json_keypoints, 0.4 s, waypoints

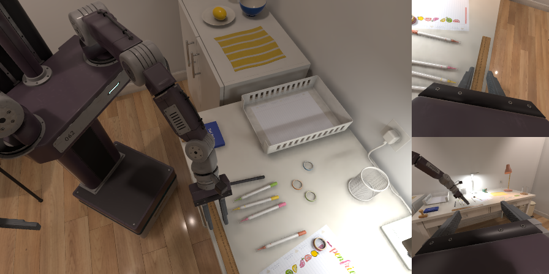R 261 -406 211, 91 41 -10, 42 -89 18, 110. L 625 -100 53, 40 -39 -83, -71 -71 0, 36. Camera 708 -293 858, -27 47 -84, 89 46 -3
{"right": {"points": [151.8, -454.7, 223.0, 233.1, -347.9, 198.8, 288.0, -463.3, 222.7]}, "left": {"points": [577.2, -52.5, 152.6, 604.9, -119.5, 53.0, 644.4, -79.7, 53.0]}}

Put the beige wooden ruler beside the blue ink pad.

{"right": {"points": [151.7, -454.8, 222.8, 233.1, -347.9, 198.7, 287.9, -463.3, 222.7]}, "left": {"points": [577.8, -52.4, 149.8, 606.3, -119.9, 50.8, 645.8, -80.2, 51.0]}}
